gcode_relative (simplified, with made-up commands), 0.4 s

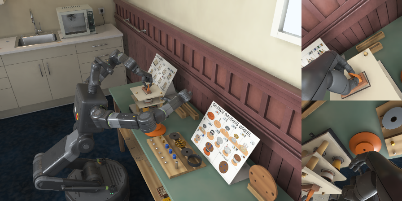R 515 -204 200, -43 90 -9, -7 -13 -99, 52, tips 15 13 124, 24 80 125, 6 81 125, -10 41 66, -22 39 59. L 485 -21 251, 3 -7 -100, -100 -6 -3, 0, tips 18 -38 123, 16 -59 125, 6 -45 62, -10 -43 56, -22 -42 51. Base. Camera -83 -1591 1120, 30 81 -51, 93 -37 -4

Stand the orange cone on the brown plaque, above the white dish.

T1 G91 G1 X-0.3 Y-0.2 Z0.1 A0.0 B0.0 C0.0 S52.2
T2 G91 G1 X-0.3 Y-0.2 Z0.2 A0.0 B0.0 C0.0 S3.9
T2 M100 (thumb) 0.5 3.2 0.2
T2 M100 (index) -0.2 -2.6 0.3
